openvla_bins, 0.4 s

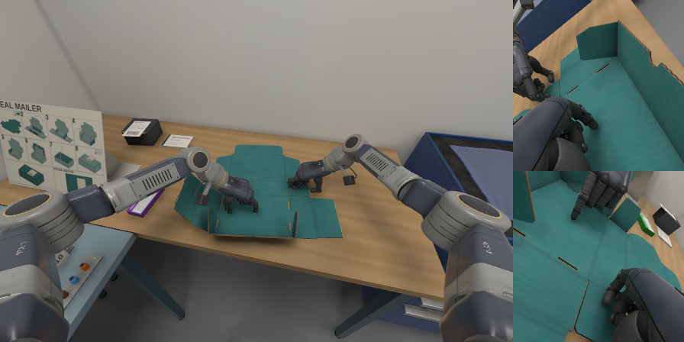R 167 72 767, -9 70 71, -99 -15 3, 30, tips 16 16 107, 16 78 108, 6 43 74, -10 40 66, -21 39 60. L -48 126 686, -1 71 70, -100 3 -3, 43, tips 15 -10 125, 15 -92 125, 6 -44 73, -10 -41 65, -21 -40 58. Base. Camera 588, 0 -71 -70

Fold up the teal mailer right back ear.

121 128 129 128 128 128 78 128 128 128 128 128 128 128 128 128 128 128 128 128 128 128 128 128 128 128 128 128 143 128 128 128 128 128 128 128 128 128 128 128 128 128 128 128 128 128 128
